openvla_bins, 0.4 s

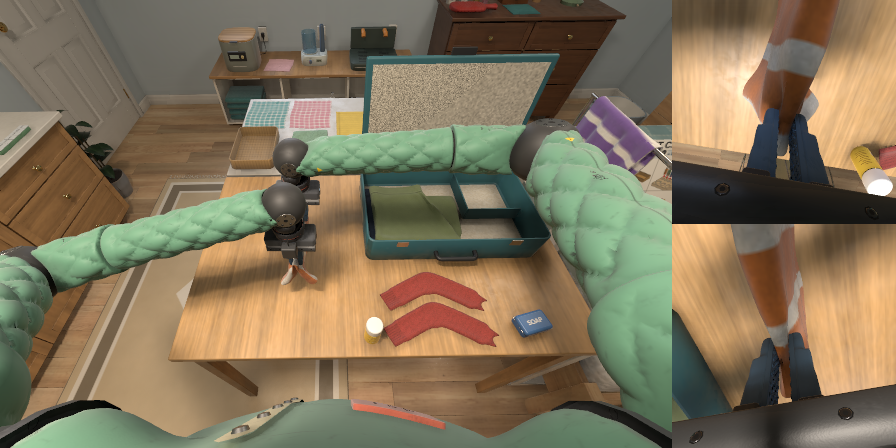R -97 -22 824, 1 61 79, -100 -1 2, 11. L -101 89 737, 1 61 79, 100 1 -2, 11. Base. Head 0 52. Camera 1620, -1 -62 -79

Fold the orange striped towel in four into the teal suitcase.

168 95 119 128 153 162 15 145 93 121 129 155 163 14 128 128 128 128 128
